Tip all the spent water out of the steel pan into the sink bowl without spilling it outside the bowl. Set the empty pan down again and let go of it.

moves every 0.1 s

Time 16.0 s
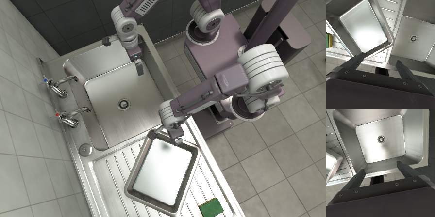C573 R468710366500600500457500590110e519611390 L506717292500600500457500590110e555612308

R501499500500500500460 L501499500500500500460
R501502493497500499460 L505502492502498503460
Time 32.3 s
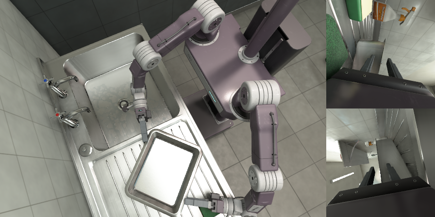C573 R478750284517500401500600500042e483689363 L521750222401499512501400500054e587696247

hold
hold
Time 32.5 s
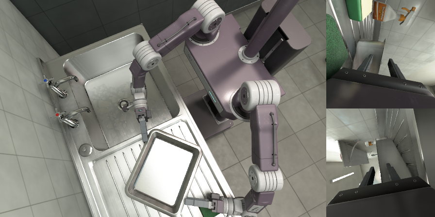C573 R478750284517500401500600500042e483689363 L521750222401499512501400500054e587696247

hold
hold
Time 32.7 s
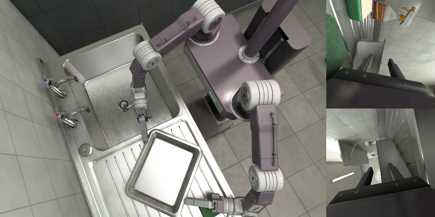C573 R478750284517500401500600500053e483689363 L521750222401499512500400500054e587696247

hold
R499499505 L504499501
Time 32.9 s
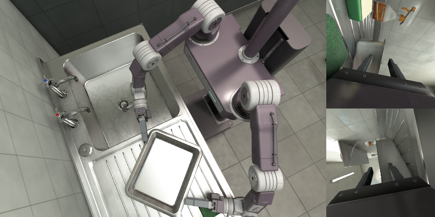C573 R478750284517500401500600500053e483689363 L521750222401500512500400500054e587696247

R497499511 L511498500
R493495519 L522495498
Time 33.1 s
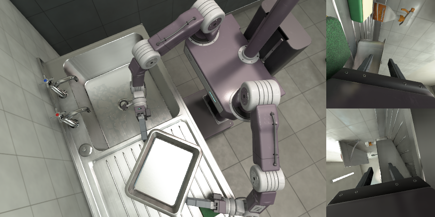C573 R477750287517500401500600500053e482689364 L524749222401500512500400500054e588696247

R489489528 L533489496
R488482532 L536481495
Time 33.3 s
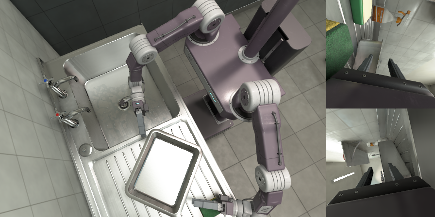C573 R475748292517500401500600500053e480687368 L530748220401500512500400500054e593695248

R488474529 L533474495
R489467524 L528468496
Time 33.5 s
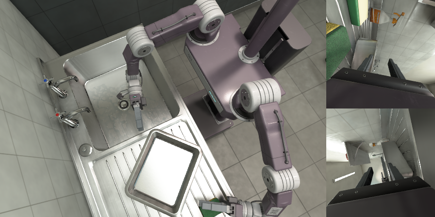C573 R472741299517500401500600500053e477681373 L539741219401500512500400500054e597691248

R490463520 L524463496500500500500
R491466517 L520465497
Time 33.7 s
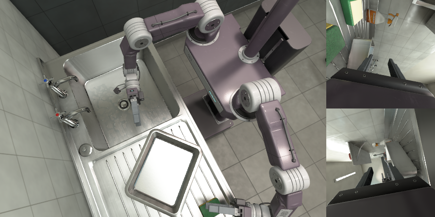C573 R470733303517501401500600501053e475674376 L543733218401500512500400500054e601684247

R493473512 L514472499
R497482507 L508482500
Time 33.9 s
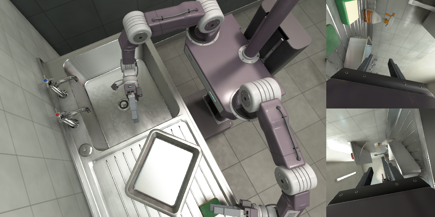C573 R468728305517501401500600501053e475668379 L546728217401500512500400500054e603679248

R499492504
R500498502 L501498501
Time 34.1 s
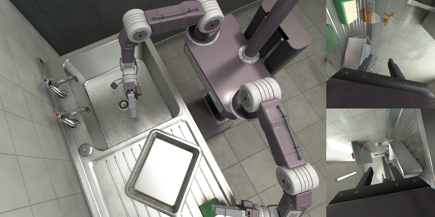C573 R468727306517500401500600500053e475666379 L546727217401500512500400500054e603678248

hold
hold
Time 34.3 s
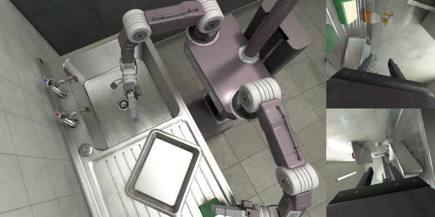C573 R468727306517500401500600500053e475667379 L546727217401500512500400500054e603678248

hold
hold
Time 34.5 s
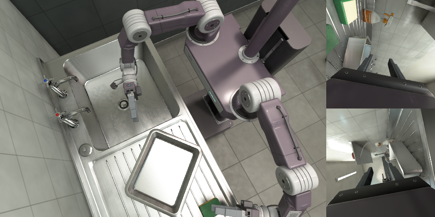C573 R468727306517500401500600500053e475667379 L546727217401500512500400500054e603678248

hold
hold
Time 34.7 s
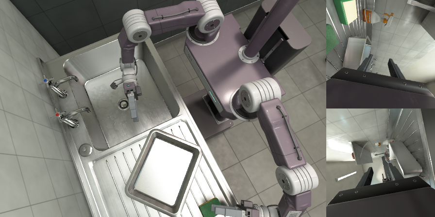C573 R468727306517500401500600500053e475667379 L546727217401500512500400500054e603678248

hold
hold
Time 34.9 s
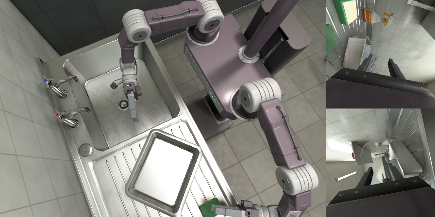C573 R468727306517500401500600500053e475667379 L546727217401500512500400500054e603678248

hold
hold
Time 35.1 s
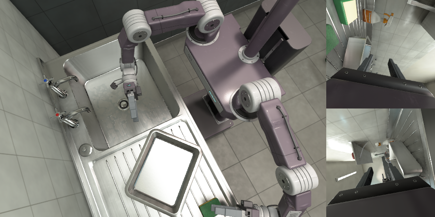C573 R468727306517500401500600500053e475667379 L546727217401500512500400500054e603678248

hold
hold
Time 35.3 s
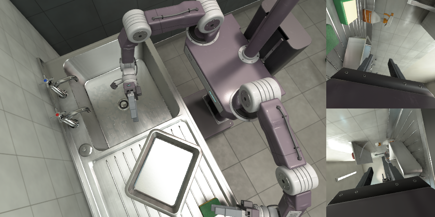C573 R468727306517500401500600500053e475667379 L546727217401500512500400500054e603678248

hold
hold
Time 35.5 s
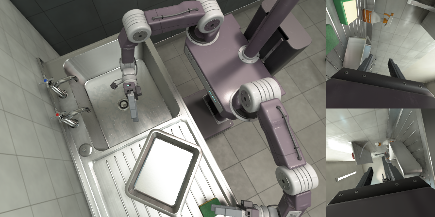C573 R468727306517500401500600500053e475667379 L546727217401500512500400500054e603678248

done
